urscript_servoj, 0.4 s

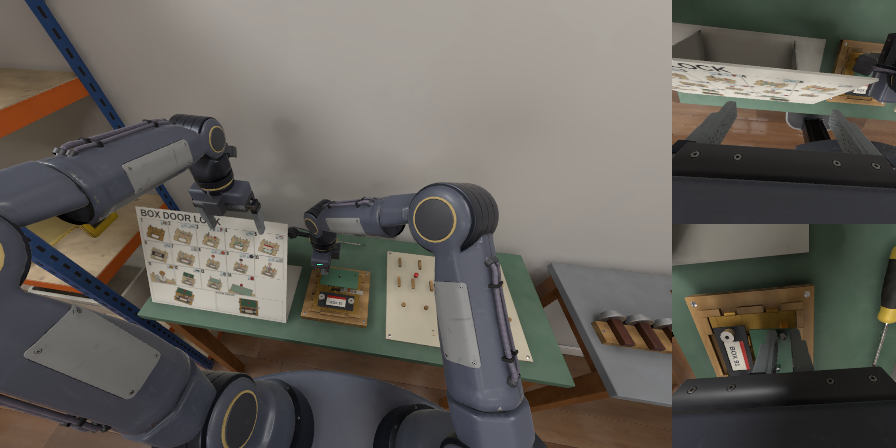R joints -32 60 8 81 -28 55 -33, 450 104 937, 0 0 -100, 100 -1 0, 15. L joints 1 6 0 97 -21 77 3, 404 300 1152, 0 0 -100, 0 -100 0, 110. Torso joints 577. Base. Camera 51 13 1590, 66 10 -74, 14 -99 0
servoj([-0.5582, 1.0533, 0.1479, 1.4134, -0.4953, 0.9612, -0.5741]) # right
rq_move(221) # right
servoj([0.0192, 0.1121, 0.0004, 1.6847, -0.3584, 1.3525, 0.0608]) # left
rq_move(0) # left
set_torso([0.577])
set_base([0.000, 0.000, 0.0000])

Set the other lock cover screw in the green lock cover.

servoj([-0.5222, 0.9886, 0.1458, 1.4654, -0.5009, 0.9607, -0.6045]) # right
rq_move(212) # right
servoj([0.0185, 0.1123, 0.0008, 1.6845, -0.3587, 1.3528, 0.0620]) # left
set_base([0.000, 0.000, 0.0002])
